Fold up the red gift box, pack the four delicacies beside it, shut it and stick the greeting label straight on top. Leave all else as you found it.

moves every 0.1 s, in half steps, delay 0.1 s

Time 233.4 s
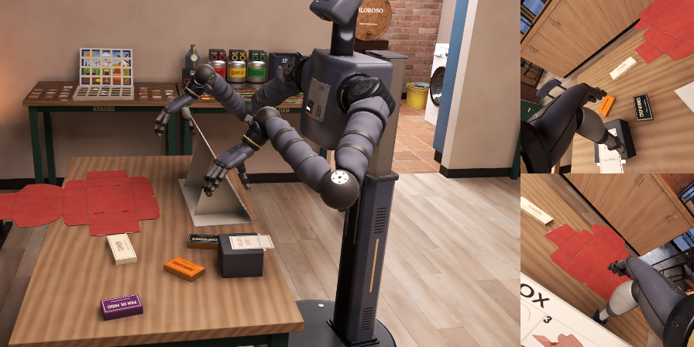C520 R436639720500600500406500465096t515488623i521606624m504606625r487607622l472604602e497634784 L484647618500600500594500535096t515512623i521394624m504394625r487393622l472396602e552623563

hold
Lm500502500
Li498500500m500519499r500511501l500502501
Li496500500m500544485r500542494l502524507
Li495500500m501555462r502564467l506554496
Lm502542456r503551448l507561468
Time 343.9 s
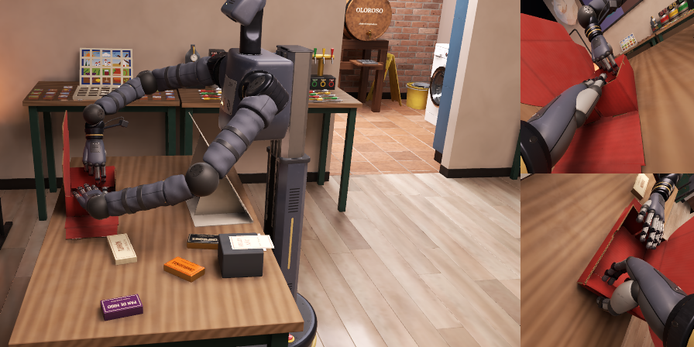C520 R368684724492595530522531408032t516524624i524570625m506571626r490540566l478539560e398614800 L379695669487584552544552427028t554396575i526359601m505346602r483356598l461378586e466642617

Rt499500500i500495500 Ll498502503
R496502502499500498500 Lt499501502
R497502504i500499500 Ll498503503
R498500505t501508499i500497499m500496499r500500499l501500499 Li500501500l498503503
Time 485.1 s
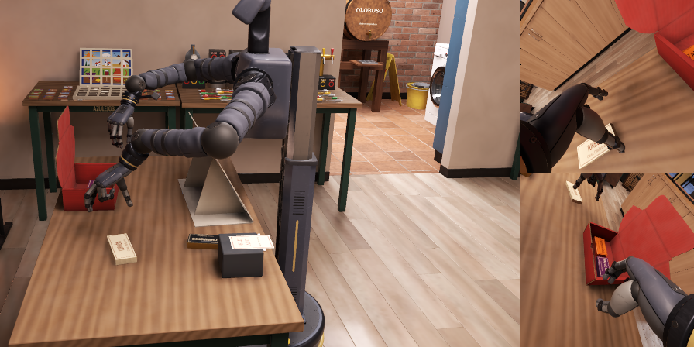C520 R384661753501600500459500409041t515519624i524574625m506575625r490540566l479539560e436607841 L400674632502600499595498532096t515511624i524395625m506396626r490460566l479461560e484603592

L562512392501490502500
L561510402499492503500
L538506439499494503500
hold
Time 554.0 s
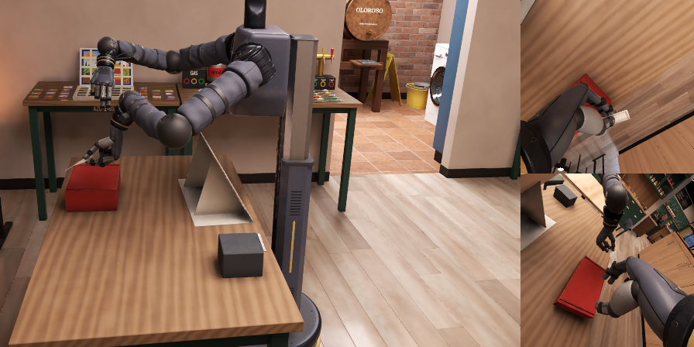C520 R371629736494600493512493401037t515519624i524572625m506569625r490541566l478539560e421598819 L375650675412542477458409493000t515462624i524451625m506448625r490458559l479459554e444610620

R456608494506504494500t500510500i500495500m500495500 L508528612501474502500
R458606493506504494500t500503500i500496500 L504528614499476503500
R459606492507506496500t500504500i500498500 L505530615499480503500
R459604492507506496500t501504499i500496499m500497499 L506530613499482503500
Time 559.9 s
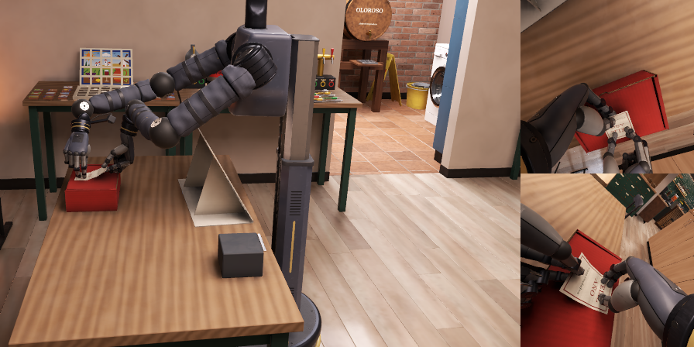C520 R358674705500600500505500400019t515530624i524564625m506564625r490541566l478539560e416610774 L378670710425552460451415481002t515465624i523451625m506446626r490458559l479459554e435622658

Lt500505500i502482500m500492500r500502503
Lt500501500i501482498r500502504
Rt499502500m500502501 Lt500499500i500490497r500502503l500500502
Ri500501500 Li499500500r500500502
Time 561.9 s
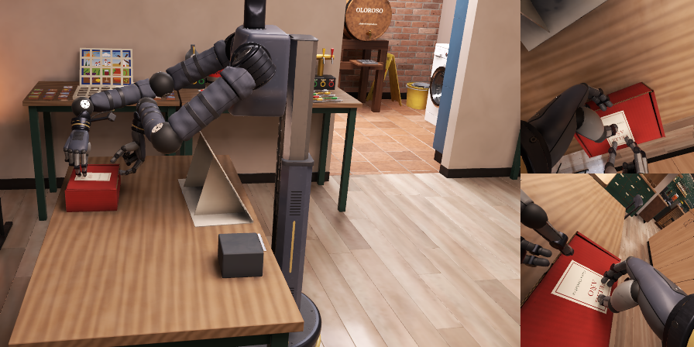C520 R362672706500600500505500400023t515528625i524565625m506567627r490541566l478539560e416611784 L391665706425552460451415481039t515480624i523426625m506426626r490460566l479460559e439623648

R529514503500498500500m500498499 L544454451
R503526501 L534464457e496470450
R497528499 L530466459e485450447
R498518501m500499500 L529468462e488450452
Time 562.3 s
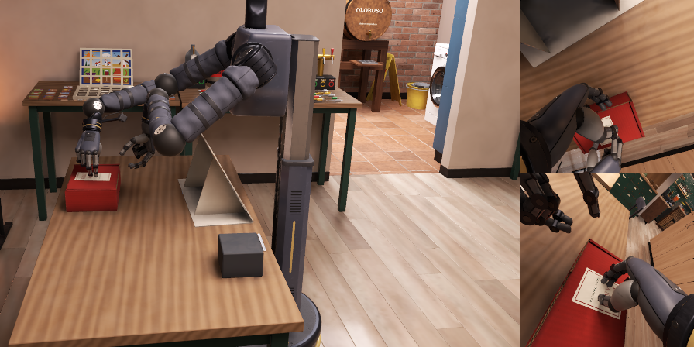C520 R368674707500600500506500400021t516529625i524564625m506565625r490541566l478539560e418614786 L400655695424552460451415481040t515480624i523426625m506426626r490460566l479461559e439617636

L528472467e493456461
R501502502 L515482478e496472475
R501484502 L502494492e497488490
R523476506
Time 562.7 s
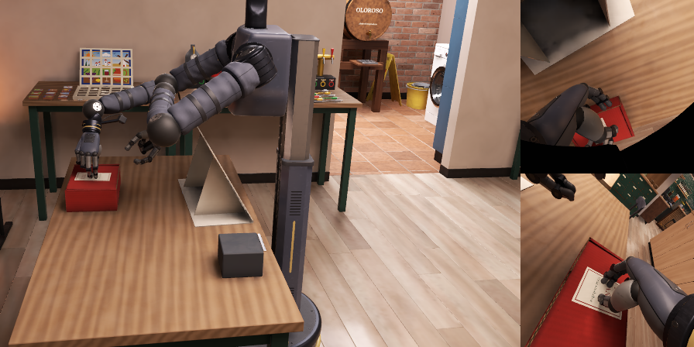C520 R368674707500600500506500400020t515529625i524564625m506564625r490541566l478539560e418613786 L405650689425552460451415481040t515480624i523426625m506426626r490460566l479461559e438611630

R556482511
R556500511
R528516505
R504526500
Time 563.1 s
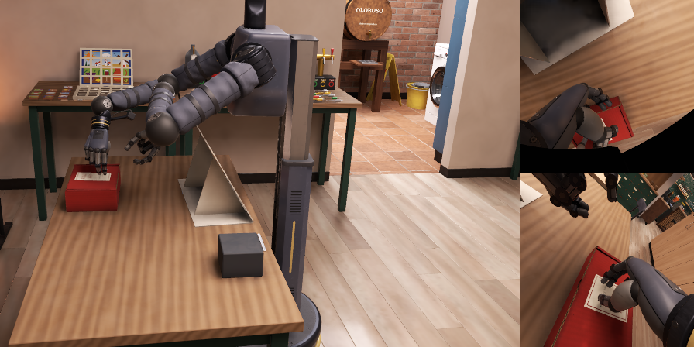C520 R377672709499600500506500400020t515530625i524564625m506564625r490541566l478539560e420615794 L405649689425552460451415481040t515480624i523426625m506426626r490460566l479460559e438611630

R498530496
R499520498
hold
Rm500501500
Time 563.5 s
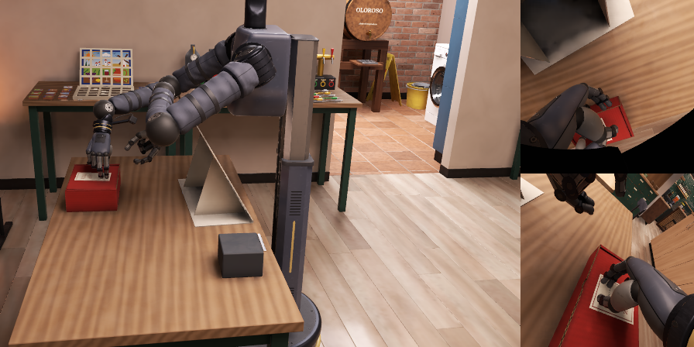C520 R377675708499600500506500400021t515528625i524564625m506564625r490541566l478539560e421616793 L405650689425552460451415481040t515480624i523426625m506426626r490460566l479461559e438611630

hold
Rt500501499
hold
Rt499500499i500502500m500503500
R502498508t499491500i500512500m500513501
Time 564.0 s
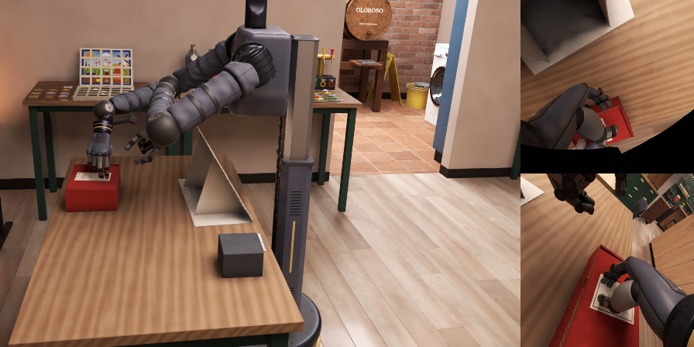C520 R377675708499600500506500400021t515528624i524564625m506564625r490541566l478539560e421616793 L405650689425552460451415481040t515480624i523426625m506426626r490460566l479461559e438611630

R506474515t499489500i500514500m500515501
R511450528t500491500
R521440548t501497500i500502500m500501500e503474564
R530440564i500498500
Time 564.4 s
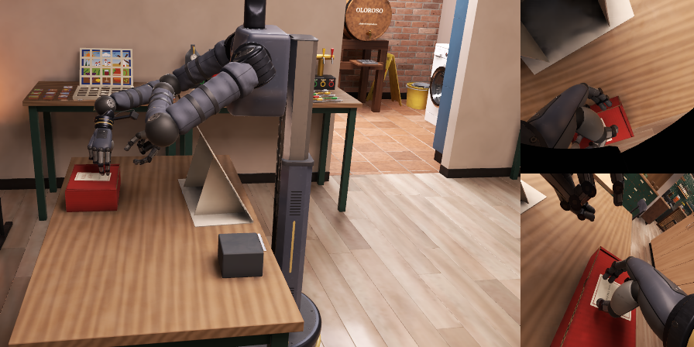C520 R379668713500600500506500400044t514518624i524577625m506578626r490541566l478539560e421613802 L405650689425552460451415481040t515480624i523426625m506426626r490460566l479461559e438611630

R532442572m500497500
R531444574
R533444573
R534444575
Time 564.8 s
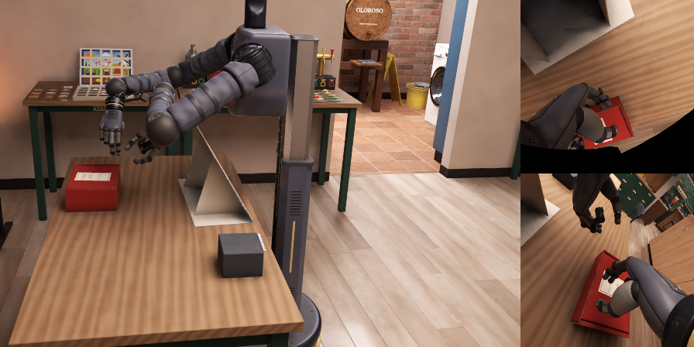C520 R386655728499600500506500400041t515519624i524575625m506575626r490541566l478539560e426608820 L405650689425552460451415481040t515480624i523426625m506426626r490460566l479461559e438611630

R533444573 L502500499
R523462551
R510486522
R501498502
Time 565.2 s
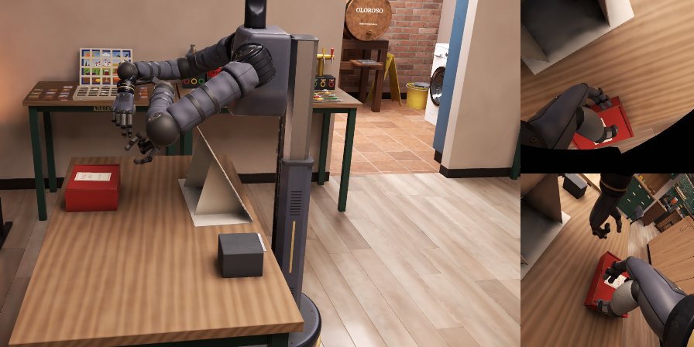C520 R392645742499600500506500400041t515519624i524575625m506575626r490541566l478539560e431603830 L405650689425552460451415481040t515480624i523426625m506426626r490460566l479461559e438611630

hold
hold
hold
hold
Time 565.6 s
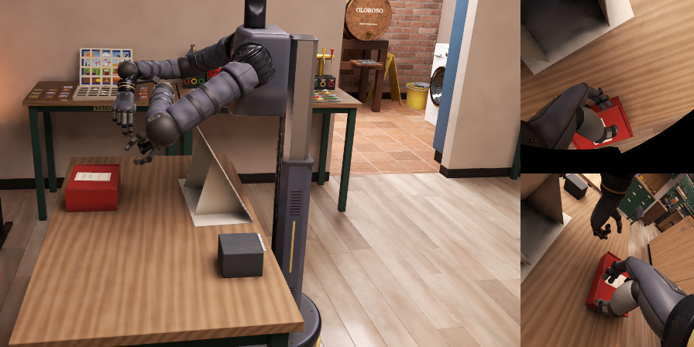C520 R391645741500600500506500400041t515519624i524575625m506575626r490541566l478539560e431603830 L405650689425552460451415481040t515480624i523426625m506426626r490460566l479461559e438611630

hold
hold
hold
hold
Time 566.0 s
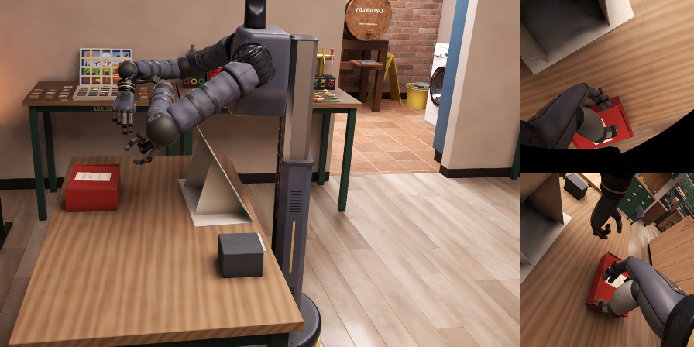C520 R391646741500600500506500400041t515519624i524575625m506575626r490541566l478539560e431603830 L405650689425552460451415481040t515480624i523426625m506426626r490460566l479461559e438611630

hold
hold
hold
hold
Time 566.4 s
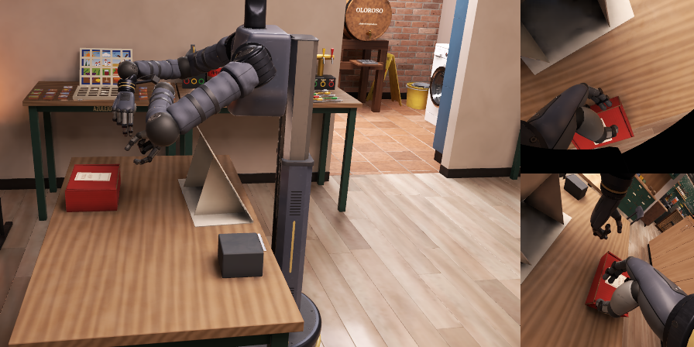C520 R391646741500600500506500400041t515519624i524575625m506575626r490541566l478539560e431603830 L405650689425552460451415481040t515480624i523426625m506426626r490460566l479461559e438611630

hold
hold
hold
hold
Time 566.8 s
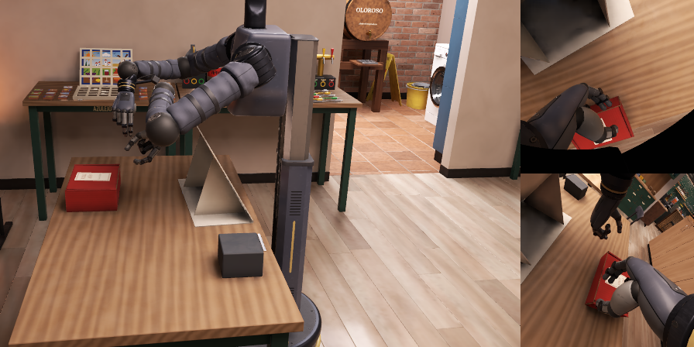C520 R391646741500600500506500400041t515519624i524575625m506575626r490541566l478539560e431603830 L405650689425552460451415481040t515480624i523426625m506426626r490460566l479461559e438611630

done
